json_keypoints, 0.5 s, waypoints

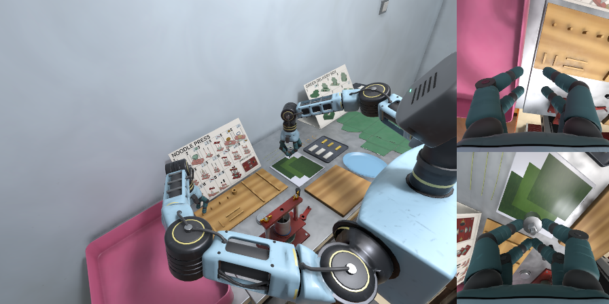R 588 -212 135, 0 0 -100, -87 -49 0, 23, tips 18 -20 130, 19 19 131, -19 3 131, -19 -7 130. L 565 330 174, 0 0 -100, 18 -98 0, 28, tips 18 22 131, 19 -22 131, -19 -23 131, -19 23 131. Base. Camera 11 429 832, 70 -37 -61, -57 -80 -17
{"right": {"points": [588.1, -211.6, 255.0, 606.4, -201.2, 135.0, 568.7, -222.1, 135.1], "thumb": [18.5, -20.2, 129.9], "index": [18.6, 19.1, 130.6], "middle": [-18.6, 3.2, 130.9], "ring": [-18.6, -6.7, 130.5]}, "left": {"points": [564.7, 330.0, 294.5, 569.3, 306.1, 174.5, 560.8, 353.6, 174.4], "thumb": [18.3, 22.4, 130.8], "index": [18.6, -22.1, 131.0], "middle": [-18.6, -22.6, 130.8], "ring": [-18.6, 22.5, 130.9]}, "base": [0.0, 0.0, 0.000]}

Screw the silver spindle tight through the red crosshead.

{"right": {"points": [553.3, -174.2, 275.0, 560.8, -162.8, 155.0, 544.6, -186.2, 155.1], "thumb": [18.5, -2.2, 122.7], "index": [18.6, -8.7, 117.0], "middle": [-18.6, -24.2, 112.4], "ring": [-18.6, 19.3, 114.5]}, "left": {"points": [565.9, 329.1, 295.4, 569.4, 305.3, 175.4, 560.9, 353.1, 175.5], "thumb": [18.3, 21.9, 130.8], "index": [18.6, -22.0, 130.9], "middle": [-18.6, -22.4, 130.8], "ring": [-18.6, 23.0, 130.9]}}
